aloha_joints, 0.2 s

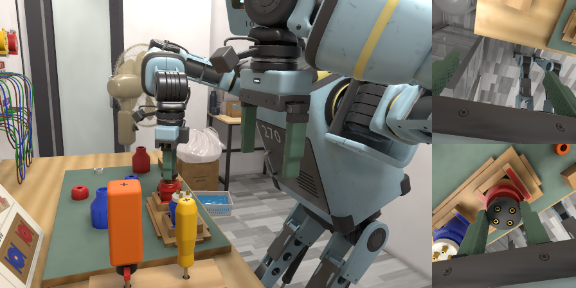R joints 132 15 -105 106 -77 76 -68, 421 -14 116, 0 0 -100, -43 -90 0, 41. L joints 137 71 -82 124 -67 109 -123, 360 332 256, -1 0 -100, 0 -100 0, 110. Torso joints 420. Base. Camera 593 705 383, -37 -90 -25, -93 37 5
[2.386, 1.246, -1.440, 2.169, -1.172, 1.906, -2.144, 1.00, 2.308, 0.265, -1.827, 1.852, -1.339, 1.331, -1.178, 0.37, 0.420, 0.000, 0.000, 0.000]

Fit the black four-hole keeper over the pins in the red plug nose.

[2.386, 1.246, -1.440, 2.170, -1.172, 1.906, -2.144, 1.00, 2.291, 0.262, -1.839, 1.855, -1.359, 1.317, -1.171, 0.30, 0.420, 0.000, 0.000, 0.000]
